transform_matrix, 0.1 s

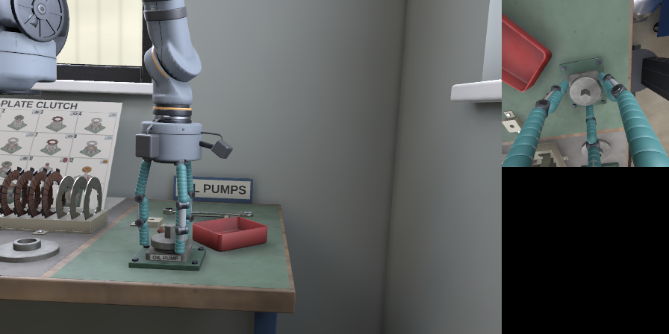R 471 -230 899, 0 0 -100, -85 -53 0, 71. Base. Camera -308 -371 1129, 99 1 -13, 1 -100 4
matrix: 0.527 -0.850 -0.002 0.471 -0.850 -0.527 0.002 -0.230 -0.003 0.000 -1.000 0.899; gripper: 0.071
base: 0.000 0.000 0.000

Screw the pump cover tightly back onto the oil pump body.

matrix: 0.527 -0.850 -0.002 0.471 -0.850 -0.527 0.002 -0.230 -0.003 0.000 -1.000 0.900; gripper: 0.031
